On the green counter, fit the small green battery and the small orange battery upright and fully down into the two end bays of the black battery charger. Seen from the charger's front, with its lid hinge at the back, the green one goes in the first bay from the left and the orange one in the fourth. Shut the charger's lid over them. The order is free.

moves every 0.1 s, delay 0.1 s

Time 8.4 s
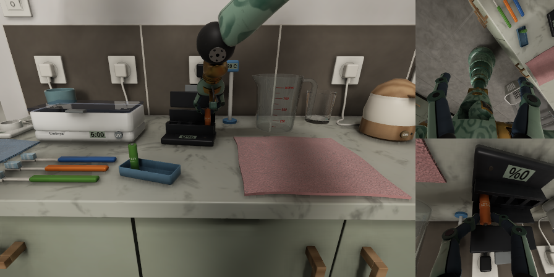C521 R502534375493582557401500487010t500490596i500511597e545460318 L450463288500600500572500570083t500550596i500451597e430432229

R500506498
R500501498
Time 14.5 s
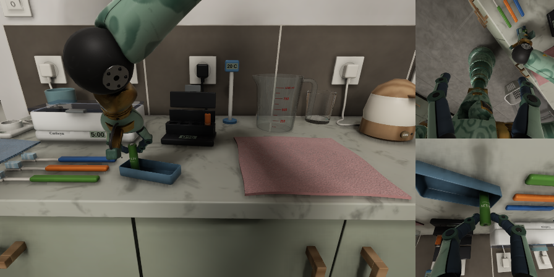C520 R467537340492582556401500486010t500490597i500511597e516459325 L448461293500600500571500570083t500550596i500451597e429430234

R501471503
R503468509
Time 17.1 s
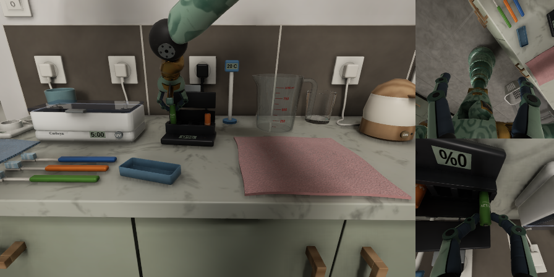C521 R481533378492582557401499487010t500490597i500511597e529464321 L450463288500600500572500570083t500550596i500451597e431432229

R500511498
R500506498
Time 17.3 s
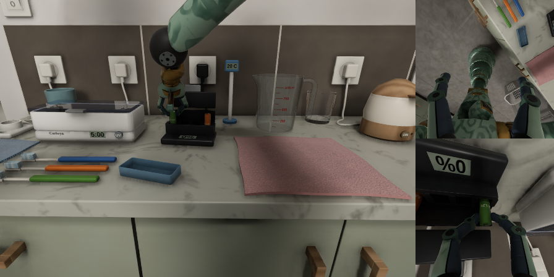C521 R481536378492582557401499487010t500490597i500511597e528465321 L450463288500600500572500570083t500550596i500451597e431432229

hold
hold
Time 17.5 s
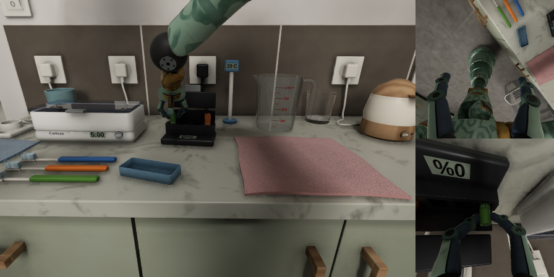C521 R481537378492582557401499487010t500490597i500511597e527466321 L450463288500600500572500570083t500550596i500451597e431432229

Rt500505498i500492497
Rt500502499i500497499
Rt500499500i500501500
R501499498t500497500i500503500
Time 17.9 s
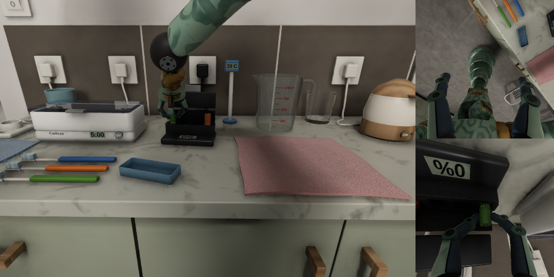C521 R481537378492582557401499487011t500490597i500511597e527466321 L450463288500600500572500570083t500550596i500451597e431432229

Rt500495500i500505500
R500499498t500493500i500506500
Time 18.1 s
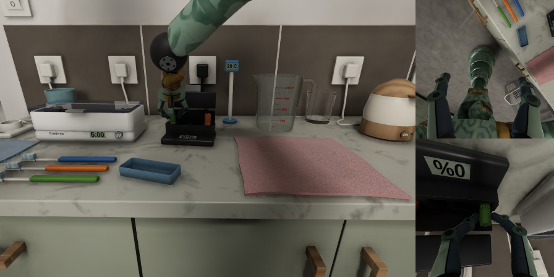C521 R481537378492582557401499487014t500488597i500513597e527466321 L450463288500600500572500570083t500550596i500451597e431432229

R500499498t500495500i500504500
Rt500498499
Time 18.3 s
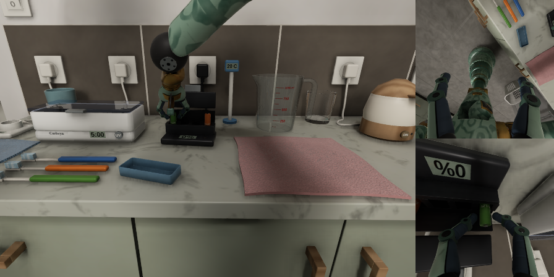C521 R481537378492582557401499487021t500484597i500516597e527466321 L450463288500600500572500570083t500550596i500451597e431432229

R501497498t500499499i500501499
R501490497500501500500
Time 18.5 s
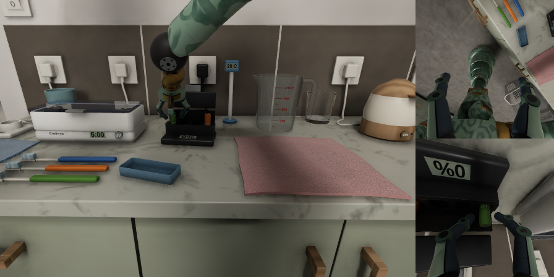C521 R481537378492582557401499487025t500482597i500517597e527466321 L450463288500600500572500570083t500550596i500451597e431432229

R502481496500503500500
R507471496501505499500
